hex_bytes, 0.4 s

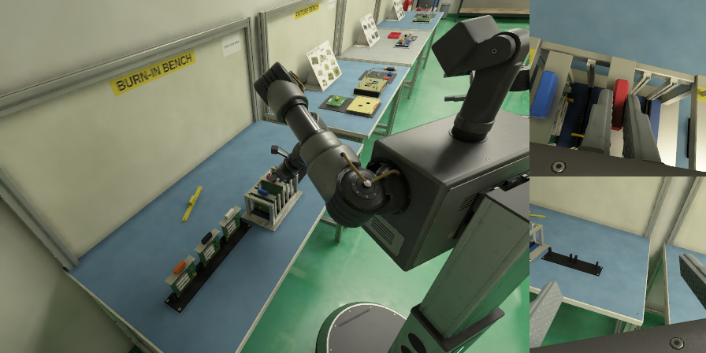R 675 433 1035, -90 21 38, 26 -42 87, 110. L -14 689 849, -57 74 35, 52 0 85, 11. Base. Camera 842, -4 63 78, 100 6 0

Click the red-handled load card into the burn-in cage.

80080080080080080000074A8018BF800800800FEF800800800
